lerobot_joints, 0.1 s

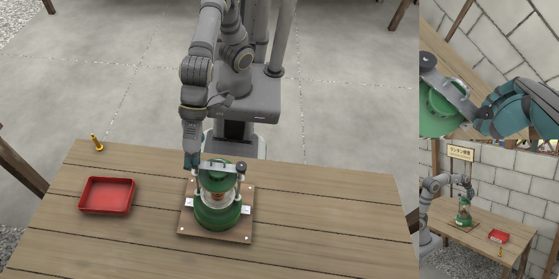R joints 48 13 45 91 -11 43 1, 548 -58 291, -2 -1 -100, 100 -5 -2, 19, tips 14 24 104, 18 55 105, 3 55 105. Torso joints 475. Base. Camera 907 44 868, -59 -11 -80, -15 99 -2
{"j1.pos": 47.9, "j2.pos": 13.2, "j3.pos": 44.6, "j4.pos": 91.3, "j5.pos": -10.6, "j6.pos": 43.3, "j7.pos": 1.1, "grip.pos": 23, "thumb_x.pos": 14.3, "thumb_y.pos": 24.0, "thumb_z.pos": 104.0, "index_x.pos": 17.9, "index_y.pos": 54.9, "index_z.pos": 104.9, "middle_x.pos": 2.7, "middle_y.pos": 55.4, "middle_z.pos": 105.0, "t1.pos": 475.2, "forward.pos": 0.0, "left.pos": 0.0, "turn_left.pos": 0.0}

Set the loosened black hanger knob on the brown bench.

{"j1.pos": 58.2, "j2.pos": 27.2, "j3.pos": 56.6, "j4.pos": 80.2, "j5.pos": 2.3, "j6.pos": 55.8, "j7.pos": -44.5, "grip.pos": 5, "thumb_x.pos": 13.0, "thumb_y.pos": 40.4, "thumb_z.pos": 98.7, "index_x.pos": 17.2, "index_y.pos": 44.4, "index_z.pos": 101.7, "middle_x.pos": 3.4, "middle_y.pos": 47.9, "middle_z.pos": 102.6, "t1.pos": 475.1, "forward.pos": -0.2, "left.pos": 0.0, "turn_left.pos": 0.0}
